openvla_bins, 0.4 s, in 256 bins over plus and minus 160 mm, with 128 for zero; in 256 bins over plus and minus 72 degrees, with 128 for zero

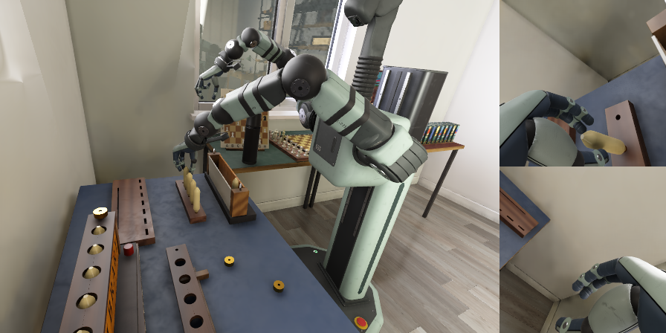R -165 -276 986, -10 91 41, -97 1 -26, 33, tips 13 16 105, 20 62 106, 6 62 105, -8 33 56. L -208 9 824, -11 91 41, 81 32 -49, 30, tips 13 -18 104, 20 -60 105, 5 -61 106, -8 -34 55. Base. Camera 463, 10 -91 -41

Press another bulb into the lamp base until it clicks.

128 128 128 128 128 128 105 128 128 128 128 128 128 128 128 128 128 128 128 128 128 128 128 128 128 55 129 120 129 126 130 129 126 131 129 128 128 128 128 128 128
